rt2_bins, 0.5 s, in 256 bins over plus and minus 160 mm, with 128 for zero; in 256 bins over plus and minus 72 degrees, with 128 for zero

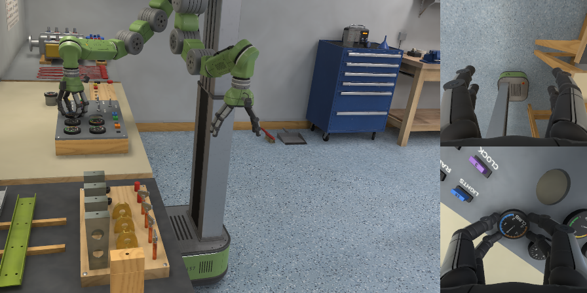R 521 166 82, 0 0 -100, -72 69 0, 45, tips 20 -30 146, 18 31 146, -18 30 146, -18 -30 147. L 4 633 168, 0 0 -100, 100 -3 0, 126, tips 18 74 147, 18 -74 147, -18 -74 147, -18 74 147. Base. Camera 486 1888 647, -30 -88 -37, -95 29 9

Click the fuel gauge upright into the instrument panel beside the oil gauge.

0 129 128 139 128 128 128 144 126 124 129 128 131 129 128 132 129 128 123 129 128 128 128 128 128 128 0 128 128 128 128 128 128 128 128 128 128 128 128 128 128 128
